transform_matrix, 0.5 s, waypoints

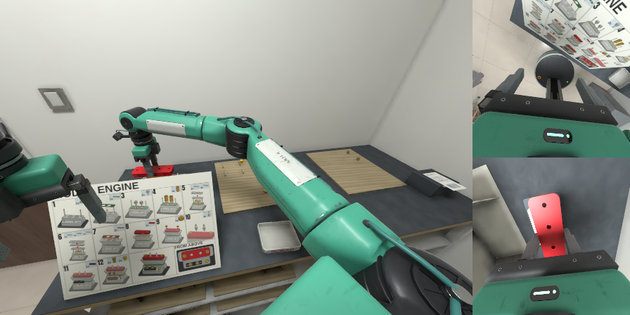R 744 -31 165, -1 1 -100, 90 -43 -1, 49. L 412 125 317, 0 0 -100, 0 -100 0, 110. Base. Head -32 33. Camera 132 -46 557, 71 -45 -55, -53 -85 0
right matrix: 0.431 0.902 -0.005 0.744 0.902 -0.431 0.013 -0.031 0.009 -0.010 -1.000 0.165; gripper: 0.049
left matrix: 1.000 0.000 -0.001 0.412 0.000 -1.000 0.000 0.125 -0.001 0.000 -1.000 0.317; gripper: 0.110
base: 0.000 0.000 0.000
head: -0.560 0.576

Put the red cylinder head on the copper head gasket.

right matrix: 0.430 0.903 -0.008 0.743 0.903 -0.430 0.012 -0.033 0.007 -0.013 -1.000 0.163; gripper: 0.039
left matrix: 1.000 0.000 -0.001 0.411 0.000 -1.000 0.001 0.124 -0.001 -0.001 -1.000 0.317
